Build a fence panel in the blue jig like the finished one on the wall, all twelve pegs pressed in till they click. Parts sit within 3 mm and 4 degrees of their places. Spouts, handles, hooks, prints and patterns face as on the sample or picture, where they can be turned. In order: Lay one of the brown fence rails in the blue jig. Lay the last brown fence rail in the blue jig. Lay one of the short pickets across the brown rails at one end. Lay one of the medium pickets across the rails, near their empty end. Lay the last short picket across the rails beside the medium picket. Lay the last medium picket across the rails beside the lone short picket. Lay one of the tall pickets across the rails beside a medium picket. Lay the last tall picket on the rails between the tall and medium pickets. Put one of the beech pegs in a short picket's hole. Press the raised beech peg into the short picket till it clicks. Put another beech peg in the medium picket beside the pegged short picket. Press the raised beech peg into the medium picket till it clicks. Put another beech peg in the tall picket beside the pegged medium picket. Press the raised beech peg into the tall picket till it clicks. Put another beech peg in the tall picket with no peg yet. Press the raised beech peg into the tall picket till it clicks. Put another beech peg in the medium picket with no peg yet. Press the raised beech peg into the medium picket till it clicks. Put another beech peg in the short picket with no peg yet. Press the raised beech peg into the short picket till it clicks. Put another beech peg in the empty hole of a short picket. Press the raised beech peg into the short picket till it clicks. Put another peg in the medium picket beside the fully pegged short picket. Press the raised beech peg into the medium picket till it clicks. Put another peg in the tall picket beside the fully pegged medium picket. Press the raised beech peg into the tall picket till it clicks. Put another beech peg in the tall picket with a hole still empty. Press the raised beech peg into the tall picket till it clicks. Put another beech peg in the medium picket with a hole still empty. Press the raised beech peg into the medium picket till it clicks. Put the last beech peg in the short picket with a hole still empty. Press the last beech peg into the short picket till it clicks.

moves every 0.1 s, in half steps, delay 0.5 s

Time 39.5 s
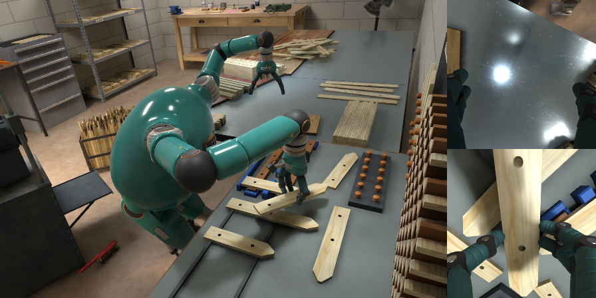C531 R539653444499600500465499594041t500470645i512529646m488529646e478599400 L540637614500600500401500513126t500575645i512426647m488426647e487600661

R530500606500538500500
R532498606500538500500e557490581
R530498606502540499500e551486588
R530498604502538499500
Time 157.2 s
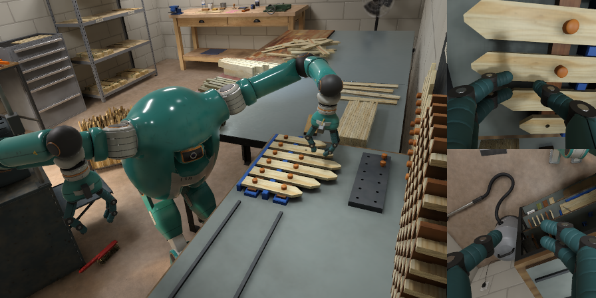C531 R406637409500600500577500564048t500467645i512532647m488532646e340600439 L576650496494600503412493546024t500523647i512481647m488481646e575598568

L596508476497500493500
L584514478496500495500
L554524485
L525534493499500496500t500496500i500505499m500503500
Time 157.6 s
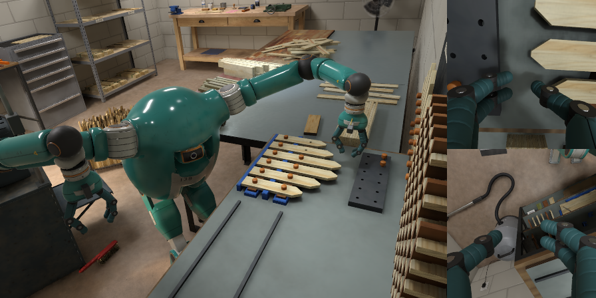C531 R406637409500600500577500564048t500467645i512532647m488532646e341600439 L598650490499600500411499546022t500521646i512481647m488481646e576598561

L507534497t500495500m500504500
L502528499i500505500
L500516500t500495500i500504500m500504500
L500506500t500495500i500504500m500504500
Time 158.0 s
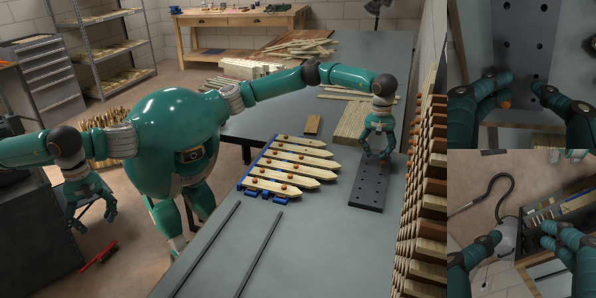C531 R406637409500600500577500564048t500467645i512532647m488532646e341600439 L618652485502600498411503546022t500520645i512481647m488481646e577601549

Li500504500
Lt500498499i500502499m500501499
Lt500494497i500505498m500505498
L500502500t500489494i500508496m500508496
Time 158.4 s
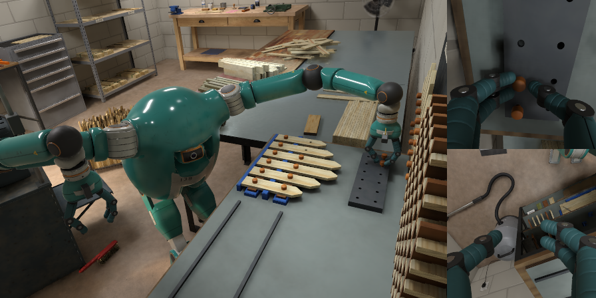C531 R406637409500600500577500564048t500467645i512532647m488532646e341600439 L621659485504600497411505546014t500516645i512485646m488484646e577604548

Lt500488495i500509497m500509497
Li500509497m500510497
L500492500
L500478500
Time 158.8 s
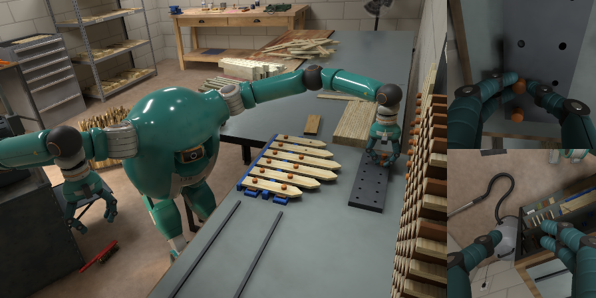C531 R406637409500600500577500564048t500467645i512532647m488532646e341600439 L621660485504600497411505546010t500514646i512488647m488486647e577604548

L491464505i500508497
L476452511
L454452524
L430466540e493476571
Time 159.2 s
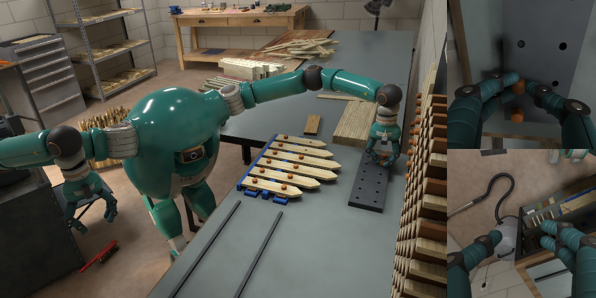C531 R406637409500600500577500564048t500467645i512532647m488532646e341600439 L621660484504600497411505546007t500512645i512489646m488486646e577604548

L412482549e489480583
L404492552
L404500552
L406500551
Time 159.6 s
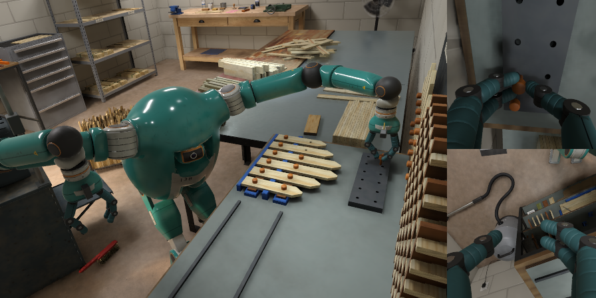C531 R406637409500600500577500564048t500467645i512532647m488532646e341600439 L619653486504600497411505546007t500512645i512489646m488487646e577601550

L406500551
L406500551
L408500550501502502500
L412502549
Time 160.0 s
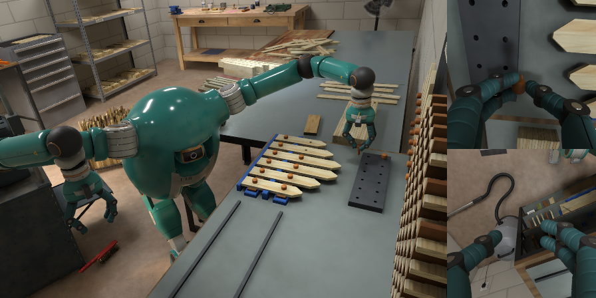C531 R406637409500600500577500564048t500467645i512532647m488532646e341600439 L601647496505600497411506546007t500512645i512489646m488487646e575597567

L426506541
L449508528
L472506515
L490504506
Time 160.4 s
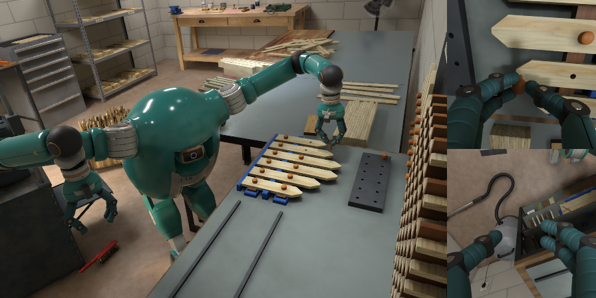C531 R406637409500600500577500564048t500467645i512532647m488532646e340600439 L581647507506600497411506546007t500512645i512489646m488487646e571598582

L498502501
hold
hold
L501510497504500499500
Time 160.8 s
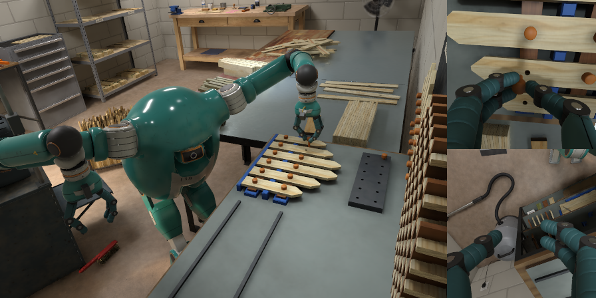C531 R406637409500600500577500564048t500467645i512532647m488532646e340600439 L565648516506600497412506547007t500512645i512489646m488487646e566598591

L501520497507500497500
L501526497
L500528500
L499526503
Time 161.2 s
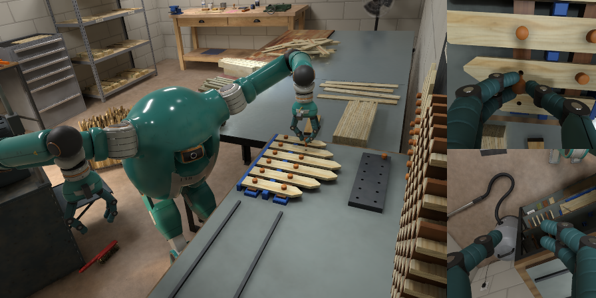C531 R406637409500600500577500564048t500467645i512532647m488532646e340600439 L564648516505600497412506547007t500512645i512489646m488487646e566598592

L498522501t500492497i500505498m500508497
L500518500t500497499i500502499m500503499
Lt500501500i500499500m500499500
L500506500t500502500i500498500m500498500
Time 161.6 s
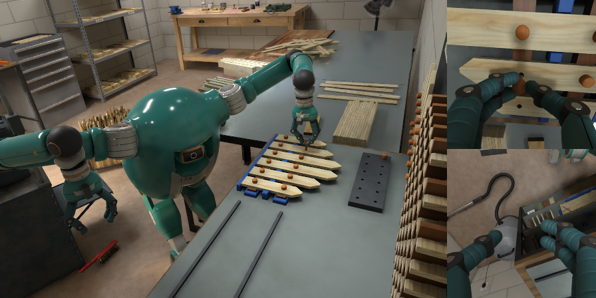C531 R406637409500600500577500564048t500467645i512532647m488532646e340600439 L564652516506600501412505547007t500512645i512489646m488487646e567598590

Lt500503500i500496500m500496500
Lt500504500i500496500m500496500
Lt500505500i500493500m500495500
Lm500498500
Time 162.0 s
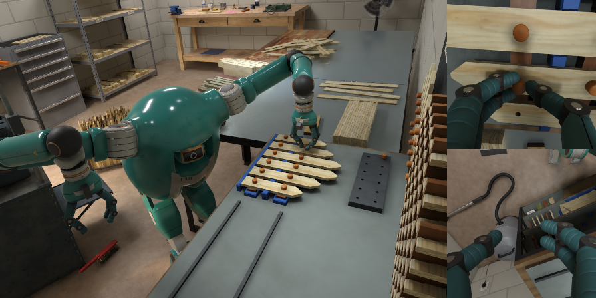C531 R406637409500600500577500564048t500467645i512532647m488532646e340600439 L564656516507600501412506547007t500513645i512489646m488487646e567598590

L500496500t500503500m500499500
L502482499501500504500
L504468499503500507500
L514466492502500512500
